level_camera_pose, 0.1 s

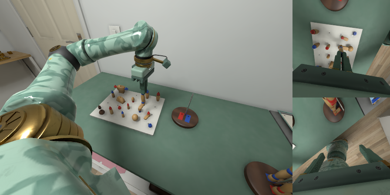R 285 179 -45, 0 100 0, 67 0 -74, 110. L -11 276 376, -1 100 -1, -43 -2 -90, 5. Base. Head 48 40. Camera 442, 0 64 76, 100 0 0
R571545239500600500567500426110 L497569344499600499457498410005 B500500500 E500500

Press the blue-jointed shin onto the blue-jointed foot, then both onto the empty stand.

L512570338500600499457499410000
